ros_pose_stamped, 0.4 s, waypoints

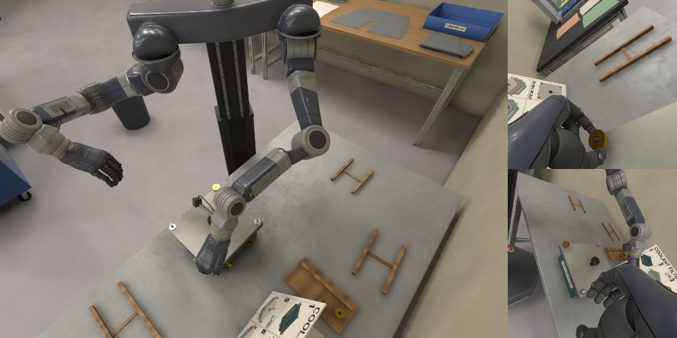R 267 -436 322, 0 -1 -100, 26 97 -1, 40, tips 15 19 124, 21 74 126, 4 74 125, -13 75 122, -28 76 109. L 531 -186 126, 0 0 -100, -71 71 0, 11, tips 16 -30 124, 15 -66 125, 6 -45 63, -10 -42 56, -22 -41 51. Base. Camera 855 -88 916, -64 10 -76, 22 97 -5
right_pose: {position: {x: 0.2666, y: -0.4356, z: 0.3217}, orientation: {x: -0.132, y: -0.991, z: 0.003, w: 0.000}}
right_gripper: {position: 0.0397}
right_thumb: {thumb_x: 0.0150, thumb_y: 0.0192, thumb_z: 0.1244}
right_index: {index_x: 0.0213, index_y: 0.0742, index_z: 0.1256}
right_middle: {middle_x: 0.0043, middle_y: 0.0736, middle_z: 0.1254}
right_ring: {ring_x: -0.0130, ring_y: 0.0747, ring_z: 0.1220}
right_little: {little_x: -0.0276, little_y: 0.0761, little_z: 0.1093}
left_pose: {position: {x: 0.5310, y: -0.1864, z: 0.1256}, orientation: {x: -0.383, y: 0.924, z: 0.002, w: 0.000}}
left_gripper: {position: 0.0106}
left_thumb: {thumb_x: 0.0164, thumb_y: -0.0295, thumb_z: 0.1238}
left_index: {index_x: 0.0149, index_y: -0.0657, index_z: 0.1251}
left_middle: {middle_x: 0.0064, middle_y: -0.0445, middle_z: 0.0629}
left_ring: {ring_x: -0.0098, ring_y: -0.0416, ring_z: 0.0563}
left_little: {little_x: -0.0217, little_y: -0.0415, little_z: 0.0509}
base: {forward: 0.0000, left: 0.0000, turn_left: 0.000}

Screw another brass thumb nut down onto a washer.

right_pose: {position: {x: 0.2668, y: -0.4356, z: 0.3216}, orientation: {x: -0.132, y: -0.991, z: 0.003, w: 0.000}}
right_gripper: {position: 0.0398}
right_thumb: {thumb_x: 0.0152, thumb_y: 0.0190, thumb_z: 0.1244}
right_index: {index_x: 0.0213, index_y: 0.0737, index_z: 0.1256}
right_middle: {middle_x: 0.0043, middle_y: 0.0735, middle_z: 0.1253}
right_little: {little_x: -0.0280, little_y: 0.0766, little_z: 0.1093}
left_pose: {position: {x: 0.5312, y: -0.1877, z: 0.1262}, orientation: {x: -0.339, y: 0.941, z: 0.001, w: -0.001}}
left_gripper: {position: 0.0000}
left_thumb: {thumb_x: 0.0204, thumb_y: -0.0696, thumb_z: 0.1035}
left_index: {index_x: 0.0239, index_y: -0.0242, index_z: 0.1021}
left_middle: {middle_x: 0.0064, middle_y: -0.0455, middle_z: 0.0628}
left_ring: {ring_x: -0.0099, ring_y: -0.0431, ring_z: 0.0557}
left_little: {little_x: -0.0213, little_y: -0.0413, little_z: 0.0507}
base: {forward: -0.0001, left: 0.0000, turn_left: 0.000}
